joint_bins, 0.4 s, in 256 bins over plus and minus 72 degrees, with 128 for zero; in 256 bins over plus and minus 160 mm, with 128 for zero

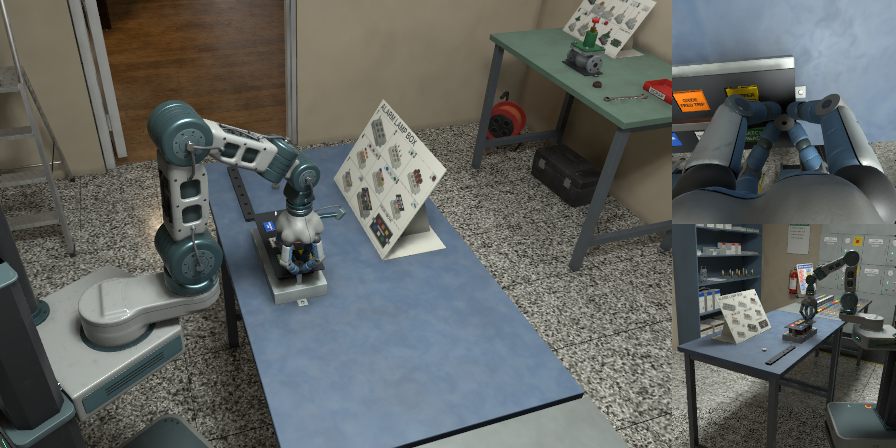R joints 28 -11 -4 133 -1 51 153, 457 -150 105, 0 1 -100, -98 -19 -1, 19, tips 0 -18 157, 19 0 157, 0 20 157, -19 0 157. Torso joints 593. Base. Camera -320 -921 1045, 61 52 -60, 67 -75 3

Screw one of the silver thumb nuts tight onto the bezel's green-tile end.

128 127 128 128 128 128 124 41 128 116 132 144 128 135 128 144 134 111 128 135 128 128 128 128
